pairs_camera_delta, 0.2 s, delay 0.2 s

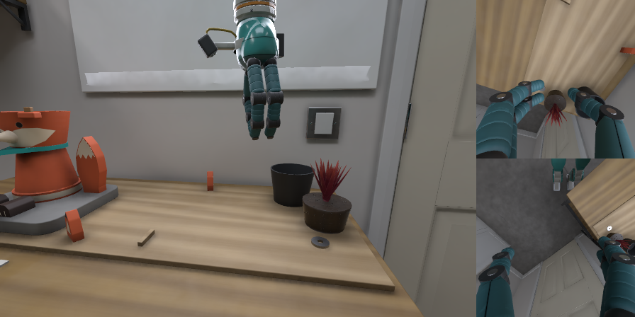R 316 -183 -16, 0 97 23, -69 -16 70, 126, tips 0 -75 146, 12 74 147, -12 74 147. L 31 -51 353, 4 97 24, -18 -22 96, 36, tips 0 28 146, 12 -26 147, -12 -25 147. Base. Head 46 13. Camera 226, 0 -97 -22

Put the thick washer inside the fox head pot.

R: position x=+0 y=+0 z=+0 rotation rx=+0.0 ry=+0.0 rz=+0.1 | L: position x=+88 y=+35 z=-18 rotation rx=+0.3 ry=-21.5 rz=-5.7 thumb thumb_x=+0 thumb_y=+0 thumb_z=+0 index index_x=+0 index_y=+0 index_z=+0 middle middle_x=+0 middle_y=+0 middle_z=+0 | base forward=+0 left=+0 turn_left=+0.0 | head pan=-0.1 tilt=+0.0
